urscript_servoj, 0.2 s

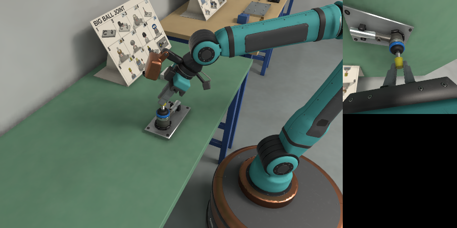R joints -37 -24 125 0 44 0, 439 288 954, 45 34 -83, -60 80 0, 18. Camera 12 867 1506, 42 -63 -65, -83 -56 1
servoj([-0.6515, -0.4143, 2.1828, 0.0001, 0.7735, 0.0023])
rq_move(213)

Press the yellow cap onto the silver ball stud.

servoj([-0.6528, -0.4115, 2.2050, -0.0006, 0.7480, 0.0037])
rq_move(255)
